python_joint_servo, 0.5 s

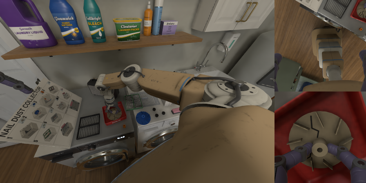R joints 78 4 -116 37 -64 14 92, 487 -214 29, -1 1 -100, 80 59 0, 18, tips 0 -18 146, 0 17 146. L joints 156 -10 -146 73 -33 80 -88, 399 96 486, 0 0 -100, 0 -100 0, 126, tips 0 75 146, 0 -74 147. Torso joints 622. Base. Head -45 44. Camera 75 -59 645, 51 -51 -70, -71 -71 0
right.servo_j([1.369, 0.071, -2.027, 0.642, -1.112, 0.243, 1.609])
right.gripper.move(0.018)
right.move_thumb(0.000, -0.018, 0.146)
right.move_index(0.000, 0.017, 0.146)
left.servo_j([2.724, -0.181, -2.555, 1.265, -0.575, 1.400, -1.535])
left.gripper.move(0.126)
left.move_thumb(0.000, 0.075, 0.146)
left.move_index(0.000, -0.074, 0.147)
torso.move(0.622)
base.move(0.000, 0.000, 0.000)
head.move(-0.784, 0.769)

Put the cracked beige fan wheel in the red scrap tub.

right.servo_j([1.367, 0.085, -2.014, 0.667, -1.104, 0.218, 1.617])
right.gripper.move(0.003)
right.move_thumb(0.000, -0.008, 0.142)
right.move_index(0.000, 0.004, 0.142)
